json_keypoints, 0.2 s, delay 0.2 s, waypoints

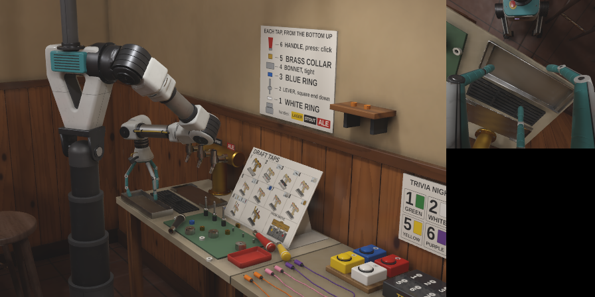R 410 10 72, 7 -4 -100, 51 86 0, 133, tips 0 -73 200, 63 36 200, -63 37 200. Base. Camera -1595 -1310 882, 87 42 -25, 43 -90 0
{"arm": {"points": [402.0, 15.2, 191.1, 371.0, -55.7, 71.8, 449.3, 75.4, 71.2], "thumb": [0.0, -73.1, 200.1], "index": [62.8, 36.1, 199.8], "middle": [-62.7, 36.6, 199.8]}, "base": [0.0, 0.0, 0.000]}

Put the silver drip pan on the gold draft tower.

{"arm": {"points": [401.9, 14.9, 192.1, 371.1, -56.0, 72.5, 449.7, 75.7, 72.5], "thumb": [0.0, -73.4, 200.0], "index": [63.3, 36.2, 199.7], "middle": [-63.2, 36.7, 199.7]}, "base": [0.0, -0.5, 0.000]}
